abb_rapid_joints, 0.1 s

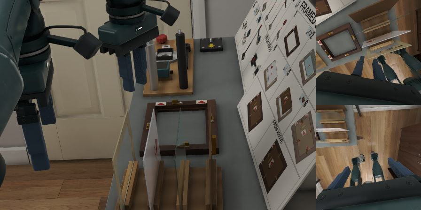R joints 97 35 -81 123 -78 98 -91, 339 -95 1054, 0 0 -100, 0 -100 0, 110. L joints 101 37 -99 97 -82 87 15, 477 154 1004, 0 0 -100, -70 -72 1, 25. Torso joints 408. Base. Camera 461 -725 1415, 5 88 -47, 99 -11 -9
T_ROB_R: MoveAbsJ [96.7,35.2,-80.9,122.6,-78.3,97.9,-91.3], vmax, fine, tool0;
T_ROB_R: g_MoveTo 110.0;
T_ROB_L: MoveAbsJ [100.6,37.1,-98.9,96.7,-81.6,86.5,14.6], vmax, fine, tool0;
T_ROB_L: g_MoveTo 25.3;
Set_torso [407.7];
Set_base [0.0,0.0,0.0];

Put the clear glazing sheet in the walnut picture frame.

T_ROB_R: MoveAbsJ [96.5,35.2,-81.0,122.6,-78.5,97.8,-91.4], vmax, fine, tool0;
T_ROB_L: MoveAbsJ [100.0,33.1,-99.8,92.0,-81.5,85.3,40.8], vmax, fine, tool0;
